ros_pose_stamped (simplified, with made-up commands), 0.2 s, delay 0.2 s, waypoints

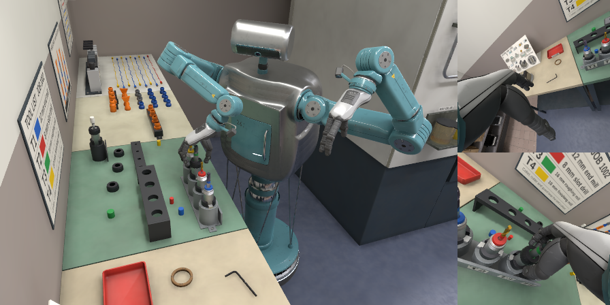R 451 7 986, 0 0 -100, 71 -71 0, 47, tips 9 17 124, 26 78 125, 7 80 126. L 339 411 1181, 0 0 -100, -100 0 0, 96, tips 15 12 123, 21 -106 124, 4 -106 125. Base. Camera 1115 686 1604, -66 -54 -52, -65 76 4
right_pose: {position: {x: 0.4511, y: 0.0065, z: 0.9857}, orientation: {x: 0.923, y: 0.384, z: 0.002, w: 0.001}}
right_gripper: {position: 0.0474}
right_thumb: {thumb_x: 0.0093, thumb_y: 0.0166, thumb_z: 0.1237}
right_index: {index_x: 0.0256, index_y: 0.0778, index_z: 0.1249}
right_middle: {middle_x: 0.0067, middle_y: 0.0803, middle_z: 0.1255}
left_pose: {position: {x: 0.3388, y: 0.4113, z: 1.1808}, orientation: {x: -0.707, y: 0.707, z: 0.000, w: 0.000}}
left_gripper: {position: 0.0960}
left_thumb: {thumb_x: 0.0151, thumb_y: 0.0120, thumb_z: 0.1231}
left_index: {index_x: 0.0212, index_y: -0.1057, index_z: 0.1242}
left_middle: {middle_x: 0.0041, middle_y: -0.1062, middle_z: 0.1253}
base: {forward: 0.0000, left: 0.0000, turn_left: 0.000}

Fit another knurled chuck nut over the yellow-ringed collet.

right_pose: {position: {x: 0.4507, y: 0.0066, z: 0.9936}, orientation: {x: 0.923, y: 0.385, z: 0.001, w: 0.001}}
right_gripper: {position: 0.0508}
right_thumb: {thumb_x: 0.0150, thumb_y: 0.0147, thumb_z: 0.1243}
right_index: {index_x: 0.0236, index_y: 0.0788, index_z: 0.1259}
right_middle: {middle_x: 0.0066, middle_y: 0.0794, middle_z: 0.1261}
left_pose: {position: {x: 0.3386, y: 0.4115, z: 1.1811}, orientation: {x: -0.707, y: 0.707, z: 0.000, w: 0.000}}
base: {forward: -0.0001, left: -0.0002, turn_left: 0.000}
